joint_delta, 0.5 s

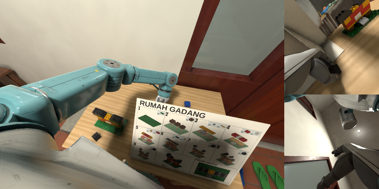R joints -11 15 22 140 -30 40 30, 377 -242 430, 90 21 38, -43 54 72, 96, tips 15 -12 123, 21 106 124, 4 106 125. L joints 77 12 -98 54 109 -91 -131, 445 113 18, 0 0 -100, 99 16 0, 27, tips 15 -27 124, 21 -68 125, 4 -69 125. Torso joints 281. Base. Head 29 52. Camera 145 36 588, 55 30 -78, 48 -88 0

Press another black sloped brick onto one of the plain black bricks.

Rt500500500i500500500m500500500 L537545521553509462517484t502473491i499519494m501509497 B500500500
